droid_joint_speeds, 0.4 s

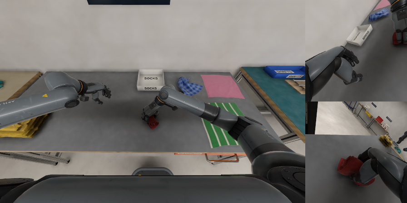R joints 40 37 -54 104 87 -71 -57, 437 12 824, -3 5 -100, -43 90 5, 23, tips 17 26 124, 25 64 125, 6 67 124, -14 60 122. L joints 9 97 -24 134 67 -40 29, 494 275 959, 1 0 -100, -89 45 -1, 36, tips 17 -21 123, 26 -73 125, 6 -73 125, -15 -73 121. Torso joints 659. Base. Head 0 52. Camera 125 0 1407, 62 0 -79, 0 -100 0

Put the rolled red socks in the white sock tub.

[0.02, 0.03, 0.04, 0.07, 0.03, -0.04, 0.06, 0.96, 0.000, 0.011, -0.004, -0.002, -0.007, -0.002, 0.000, -0.003, 0.000, 0.000, -0.003, -0.002, 0.00, 0.00, 0.00, 0.00, 0.00, 0.00, 0.00, 0.62, 0.000, 0.000, 0.000, 0.000, 0.000, 0.000, 0.000, 0.000, 0.000, 0.000, 0.000, 0.000, 0.000, 0.000, 0.000, 0.000, 0.00, 0.00]
